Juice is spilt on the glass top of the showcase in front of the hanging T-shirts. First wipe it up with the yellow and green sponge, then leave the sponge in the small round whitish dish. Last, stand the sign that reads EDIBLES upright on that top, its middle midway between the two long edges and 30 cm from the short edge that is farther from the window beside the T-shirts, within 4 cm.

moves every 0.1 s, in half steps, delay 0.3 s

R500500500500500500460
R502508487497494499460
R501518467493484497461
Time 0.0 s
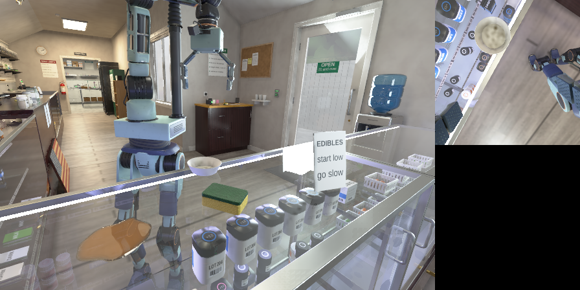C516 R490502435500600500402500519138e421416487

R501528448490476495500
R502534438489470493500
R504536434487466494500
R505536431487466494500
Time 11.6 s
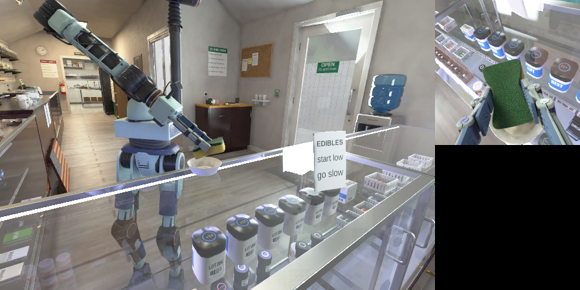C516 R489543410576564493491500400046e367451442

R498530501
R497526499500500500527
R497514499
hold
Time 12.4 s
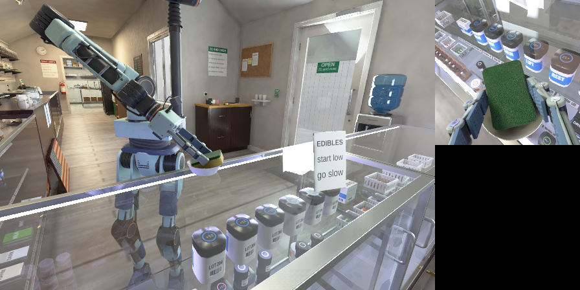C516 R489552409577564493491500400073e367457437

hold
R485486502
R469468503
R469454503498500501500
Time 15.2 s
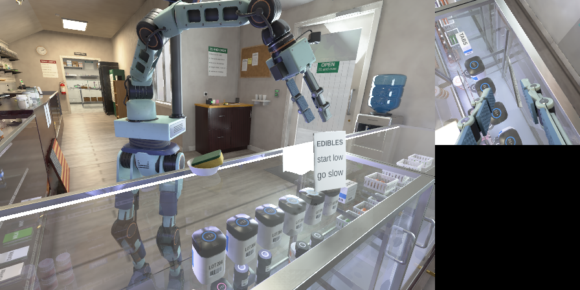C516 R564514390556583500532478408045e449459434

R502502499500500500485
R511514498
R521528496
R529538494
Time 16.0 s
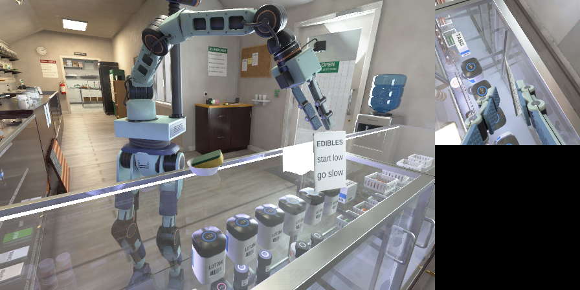C516 R569521389556583500532478408030e455466434

R521526496
R513516494
hold
R500498500
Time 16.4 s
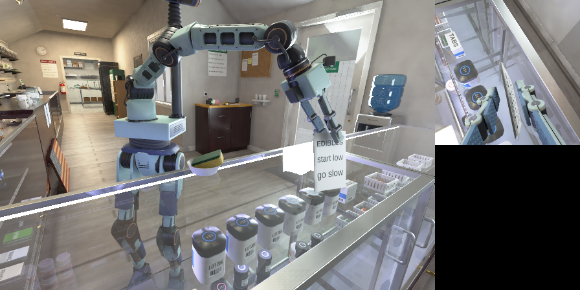C516 R575529387556583499531477408030e462473435

R498498501500500500470
hold
hold
hold
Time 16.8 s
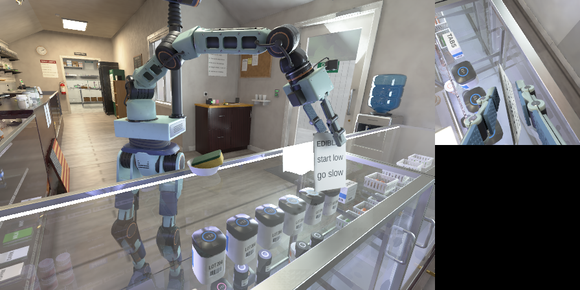C516 R576529387556583499531477408028e463474435

hold
hold
hold
hold
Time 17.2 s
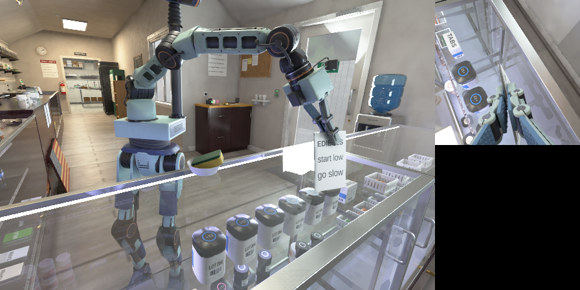C516 R576529387556583499531477408002e463474435

R487480494500502500500
R469460484
R441450473500502500500
R422458466502504499500
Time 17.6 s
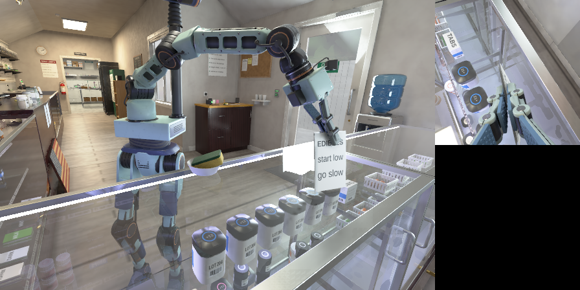C516 R575528387556583498531477408002e462472435

R409474460
R402488455501504502500
R400498456501504502500
R400500456
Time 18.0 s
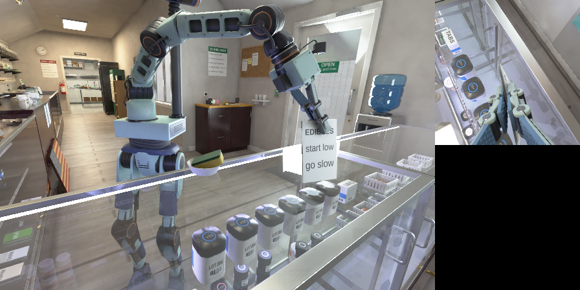C516 R560519380557582497528477407002e448463431

R400500456500502500500
R402500455501504502500
R403500457501504502500e432496488
R403500457500504500500e433498490
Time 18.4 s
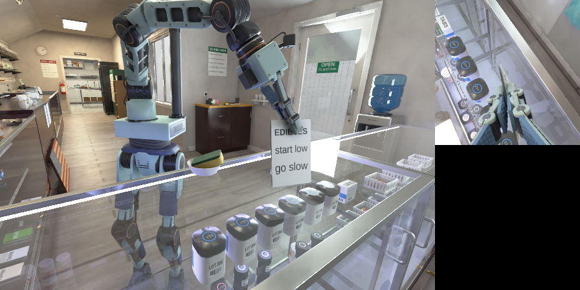C516 R538519369557582495526477406002e430457428

R402500455500504500500
R399498454500504500500
R402498455501504502500
R402500455501504502500
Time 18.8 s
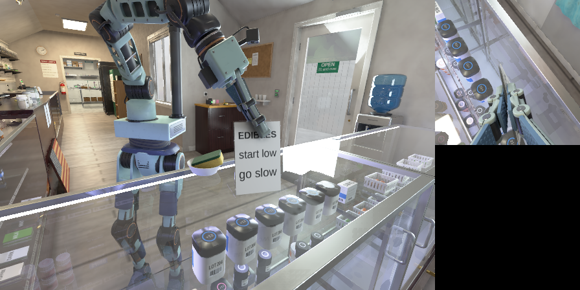C516 R517519359556582494523477405002e416456426

R402502455500504500500
R400500456500504500500
R400500456500504500500
R402502455500504500500
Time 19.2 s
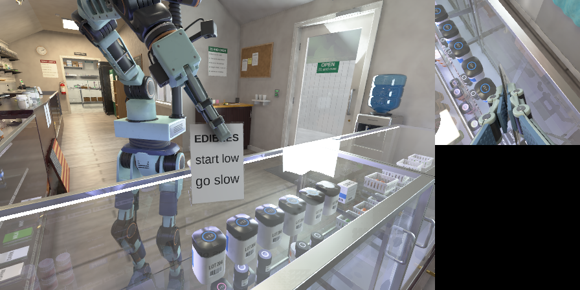C516 R495519349556583492520477405002e404456425

R402502455500504500500
R406506457501504502500
R419522463501504502500
R437536471
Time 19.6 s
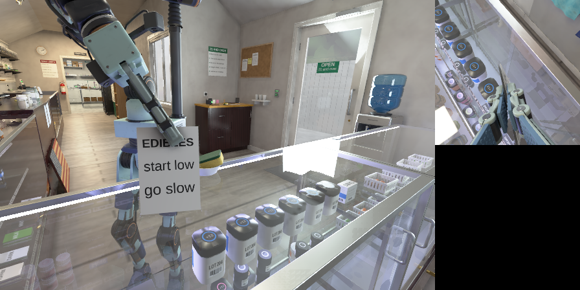C516 R474519339556582491517477404002e395460424

R458542481500502500500
R475538490
R488524496498502501500
R497512499
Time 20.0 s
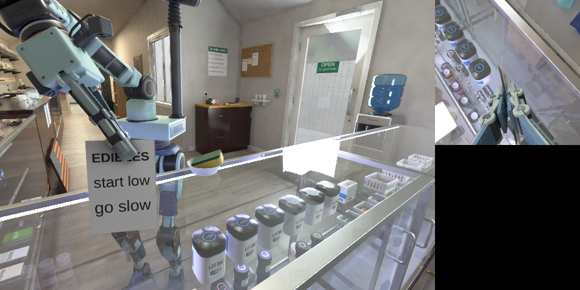C516 R459526333556583490515478404002e391466422

hold
hold
hold
R500500500500500500529
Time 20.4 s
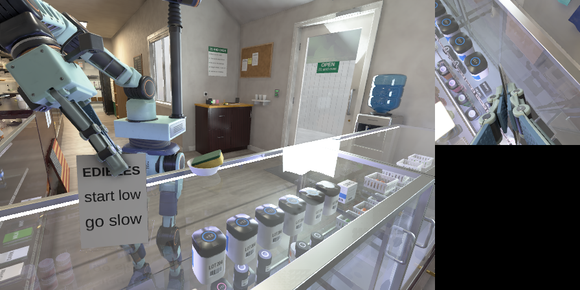C516 R458529332555583489515477404002e390466422

hold
hold
hold
hold
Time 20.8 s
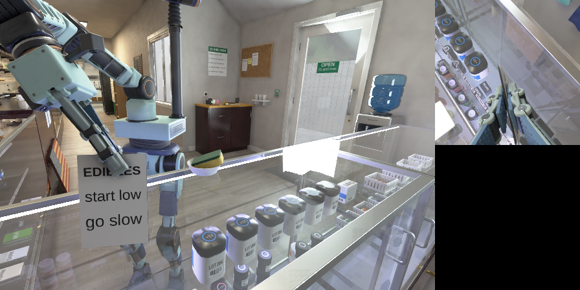C516 R458529332555583489515477404015e390466422

hold
R500498500500500500540
R500482504500500500540
R498462508500500500540
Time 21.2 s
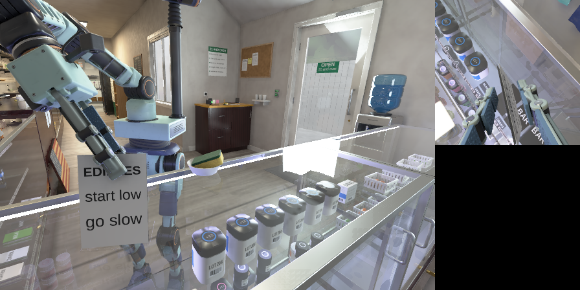C516 R458529332555583489515477404035e390466422

R497438514500500500536
R497424518
R494420532
R490428544e474452537
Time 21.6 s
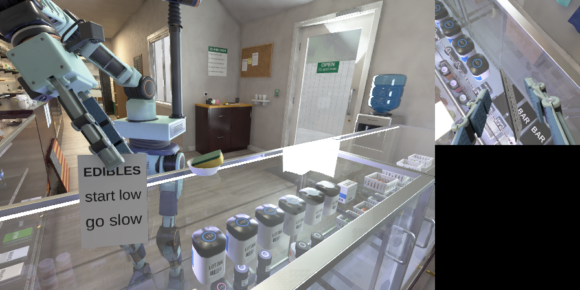C516 R457522334555583489515477404070e389463424

R485442556502500499500e465452545
R485454559
R489468547
R494476532
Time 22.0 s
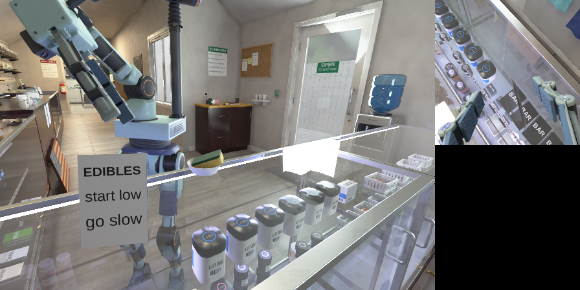C516 R455506343555583489514477404080e385452432

R497490514
hold
R500500500
hold
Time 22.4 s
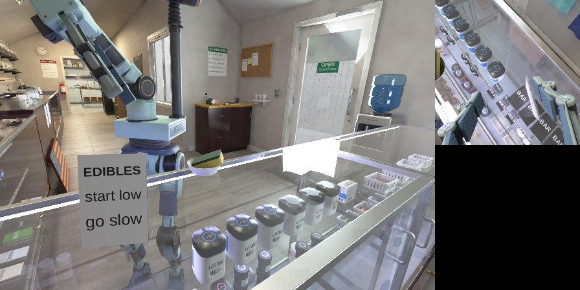C516 R453501351555583489514477404080e381446439

hold
hold
hold
hold
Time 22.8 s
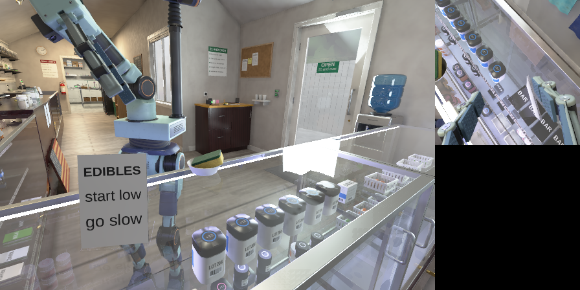C516 R453501351555583489515478404080e381446439

hold
hold
hold
hold
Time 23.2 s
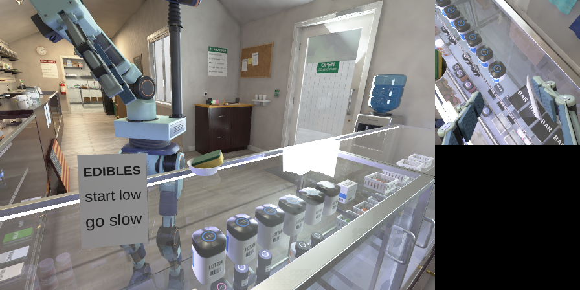C516 R453501351555583489515478404080e381446439

hold
hold
hold
hold
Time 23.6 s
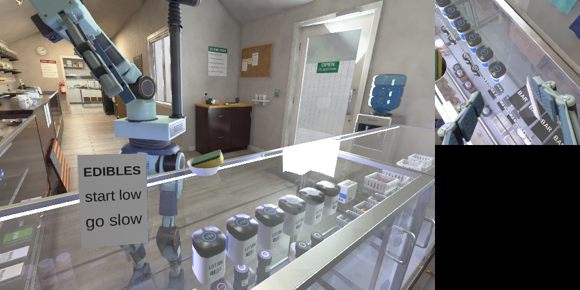C516 R453501351555583489515478404080e381446439

hold
hold
hold
hold
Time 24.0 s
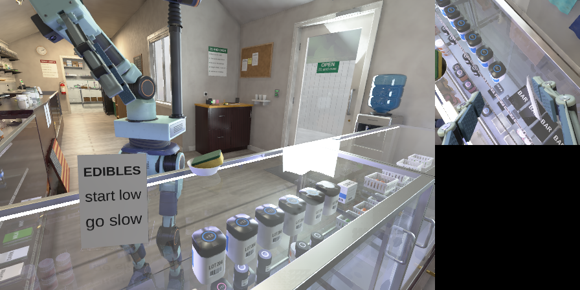C516 R453501351555583489515478404080e381446439

done
